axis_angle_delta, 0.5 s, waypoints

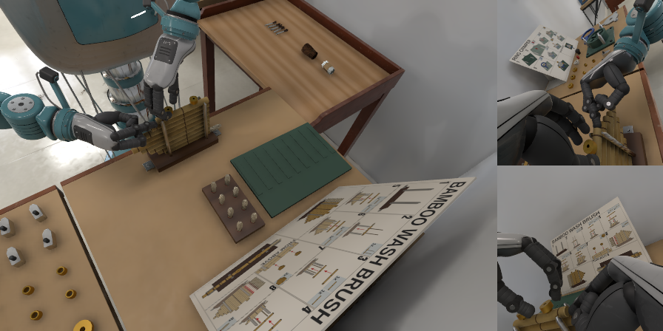R 395 -64 132, 9 97 -24, 99 -6 10, 0, tips 21 44 80, 17 51 125, 6 43 75. L 396 -17 164, 0 0 -100, -57 82 0, 26, tips 16 -27 124, 25 -71 125, 6 -66 125. Base. Camera 802 -163 586, -39 39 -84, 60 80 9

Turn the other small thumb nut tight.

right position: -0.1 -1.6 0.9; rotation: 0.99 0.14 0.10 0.2; thumb: 0.0 0.0 0.0; index: -0.2 0.7 0.1; middle: 0.0 0.0 0.0
left position: 3.2 8.5 2.0; rotation: 0.55 0.72 0.42 0.1; gripper: 2.3; thumb: -0.1 0.0 0.0; index: -0.1 0.5 0.0; middle: 0.0 0.0 0.0
base: 0.0 0.0 0.0
